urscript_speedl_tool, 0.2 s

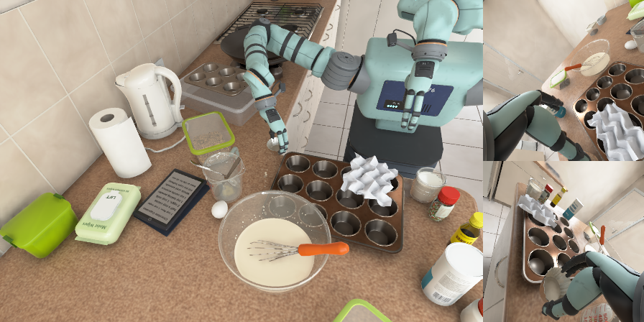R 58 597 674, 0 100 0, 36 1 -93, 56, tips 13 4 104, 18 72 105, 3 73 105. L 346 427 563, 0 100 0, 35 0 94, 81, tips 13 11 103, 17 -89 104, 3 -90 105. Camera 1589, -6 70 71, 100 9 0

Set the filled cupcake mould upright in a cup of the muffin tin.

speedl(in_tool([0.113, 0.142, 0.012, 0.01, -0.01, -0.04]), a=5) # right
rq_move(124) # right
set_thumb([0.000, 0.000, 0.000]) # right
set_index([0.000, 0.000, 0.000]) # right
set_middle([0.000, 0.000, 0.000]) # right
speedl(in_tool([0.000, 0.000, 0.000, 0.00, 0.00, 0.00]), a=5) # left
rq_move(0) # left
set_thumb([0.000, 0.000, 0.000]) # left
set_index([0.000, 0.000, 0.000]) # left
set_middle([0.000, 0.000, 0.000]) # left
